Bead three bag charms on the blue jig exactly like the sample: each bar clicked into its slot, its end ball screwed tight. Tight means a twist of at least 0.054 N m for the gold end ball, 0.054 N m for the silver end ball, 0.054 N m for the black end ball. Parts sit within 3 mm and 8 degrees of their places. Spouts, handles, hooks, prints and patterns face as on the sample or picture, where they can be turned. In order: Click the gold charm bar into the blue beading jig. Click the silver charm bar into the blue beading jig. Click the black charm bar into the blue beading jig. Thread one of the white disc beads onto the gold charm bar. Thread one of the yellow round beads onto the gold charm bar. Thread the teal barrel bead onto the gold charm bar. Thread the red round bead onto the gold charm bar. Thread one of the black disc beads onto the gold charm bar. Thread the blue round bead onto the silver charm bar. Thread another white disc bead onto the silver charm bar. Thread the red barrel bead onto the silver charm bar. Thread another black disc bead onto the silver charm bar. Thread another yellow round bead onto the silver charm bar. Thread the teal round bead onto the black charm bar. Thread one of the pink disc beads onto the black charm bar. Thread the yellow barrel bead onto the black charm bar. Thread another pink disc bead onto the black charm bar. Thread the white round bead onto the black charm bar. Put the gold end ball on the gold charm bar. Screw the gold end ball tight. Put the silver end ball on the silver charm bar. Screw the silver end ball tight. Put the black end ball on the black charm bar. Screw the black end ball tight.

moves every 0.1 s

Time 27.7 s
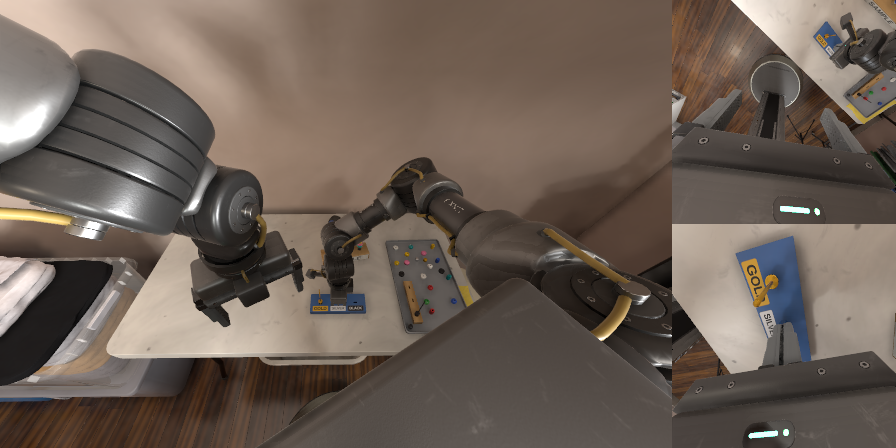C546 R499686337500600500499500600002e544581358 L468590292500600500588500547110e426479265

R500513499
R501513499
R500501501
R500501500
hold
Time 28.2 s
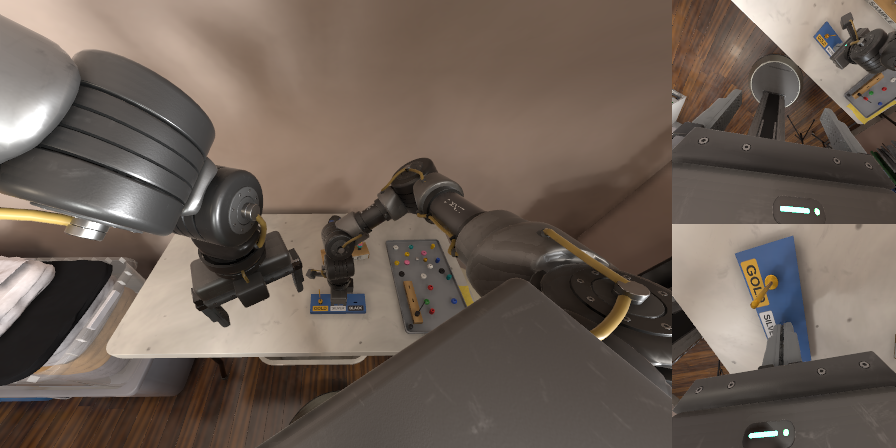C546 R499686336500600500499500600002e545581358 L468590292500600500588500547110e426479265

hold
hold
hold
R501501499
hold
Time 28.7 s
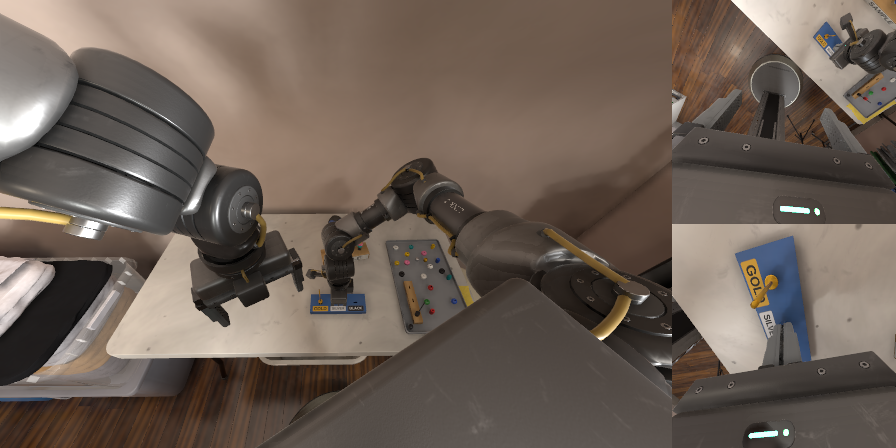C546 R499687336500600500499500600002e545581358 L468590292500600500588500547110e426479265

hold
hold
hold
R500500500500500500500
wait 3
R500500500500500500512
hold
hold
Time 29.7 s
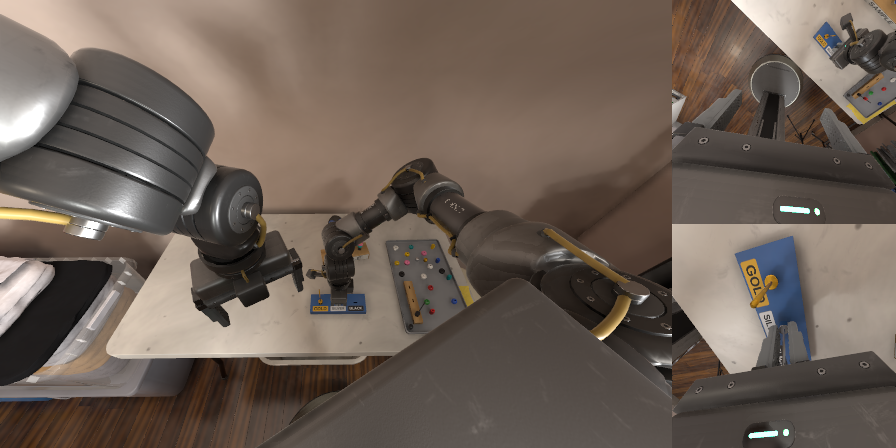C546 R499687336499600500499500600014e545581357 L468590292500600500588500547110e426479265

hold
R500497500500500500510
R501489499500500499500
R501477499
R500462499
